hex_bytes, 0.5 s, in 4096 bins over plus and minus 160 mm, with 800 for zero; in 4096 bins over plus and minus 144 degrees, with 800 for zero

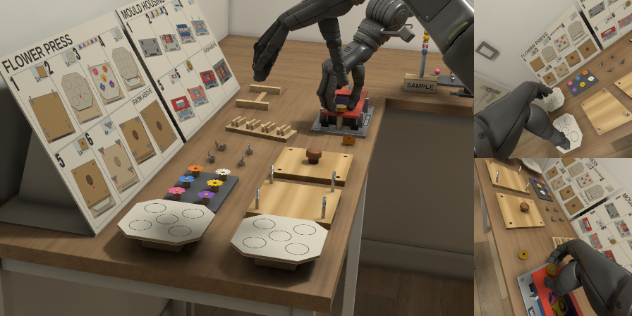R 240 478 1530, 0 100 0, -92 0 -40, 29, tips 15 25 124, 24 68 125, 6 69 125, -10 40 64, -21 39 58. L 105 283 1054, 0 100 0, 97 0 -25, 96, tips 15 12 123, 21 -106 124, 4 -106 125, -13 -107 122, -28 -104 102. Base. Camera 1340, 1 37 93, 100 -3 0

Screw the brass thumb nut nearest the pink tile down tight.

7EF7FB7FE8048005B8B3680080080080180E8008008008008008008008008008008038047FD800800800000800800800800800800800800800800800800800800800800800800
